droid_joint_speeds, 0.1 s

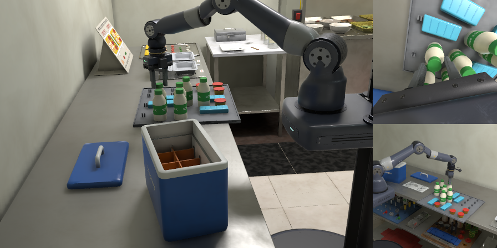R joints 35 69 36 0 74 23, 590 -371 132, 0 0 -100, -84 -54 0, 44. Torso joints 582. Base. Camera 541 1224 629, -3 -92 -39, -100 5 -4

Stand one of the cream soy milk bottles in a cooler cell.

[0.00, 0.00, 0.00, 0.00, 0.01, 0.00, 0.76, 0.000, 0.000, 0.000, 0.00]
